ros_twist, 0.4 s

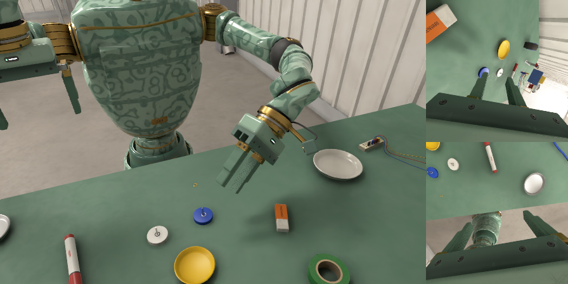R 503 -268 218, 0 0 -100, 0 -100 0, 110. L 690 18 90, 21 -74 -64, 16 -62 77, 40. Camera 1034 -152 459, -75 30 -58, 40 92 -4

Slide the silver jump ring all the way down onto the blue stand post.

right_twist: {linear: {x: 0.000, y: 0.000, z: 0.000}, angular: {x: 0.00, y: 0.00, z: 0.00}}
right_gripper: {position: 0.110}
left_twist: {linear: {x: 0.000, y: 0.011, z: 0.027}, angular: {x: 0.00, y: 0.00, z: 0.00}}
left_gripper: {position: 0.040}
